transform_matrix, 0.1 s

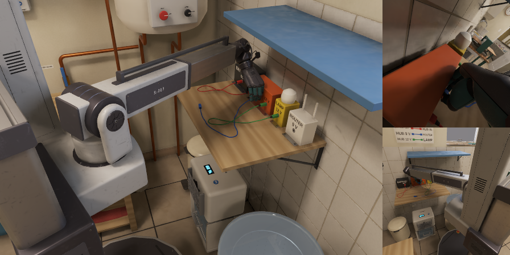R 804 56 50, 8 -3 -100, -24 -97 0, 9, tips 14 39 120, 21 63 123, 4 62 123, -12 59 119, -28 71 108. Base. Camera -158 -670 722, 51 64 -58, 77 -63 -2
matrix: 0.966 -0.243 0.085 0.804 -0.242 -0.970 -0.025 0.056 0.088 0.004 -0.996 0.050; gripper: 0.009; thumb: 0.014 0.039 0.120; index: 0.021 0.063 0.123; middle: 0.004 0.062 0.123; ring: -0.012 0.059 0.119; little: -0.028 0.071 0.108
base: 0.000 0.000 0.000

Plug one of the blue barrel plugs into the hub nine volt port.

matrix: 0.966 -0.243 0.084 0.805 -0.241 -0.970 -0.025 0.056 0.088 0.004 -0.996 0.049; gripper: 0.021; thumb: 0.015 0.029 0.122; index: 0.021 0.064 0.123; middle: 0.004 0.065 0.123; ring: -0.012 0.065 0.120; little: -0.028 0.068 0.108
